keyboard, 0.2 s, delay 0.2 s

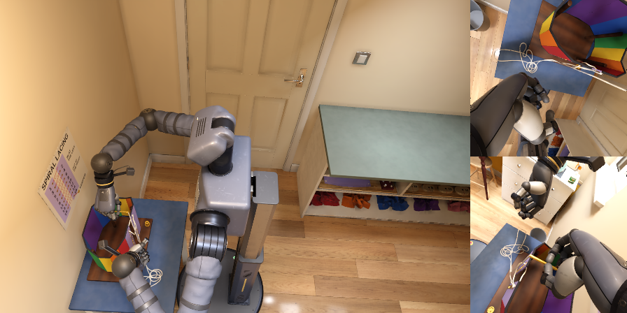R -361 1210 639, 15 99 7, -4 8 -100, 0, tips 18 38 107, 20 52 108, 6 44 68, -10 42 61, -21 40 55. L -245 1247 537, 40 38 84, 40 -89 21, 6, tips 18 -32 107, 18 -62 108, 6 -43 74, -10 -40 66, -22 -39 60. Base. Camera 1600, 6 79 61, 100 -7 0

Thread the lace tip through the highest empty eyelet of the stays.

L> a14 r5 w15 i9 q7 l4
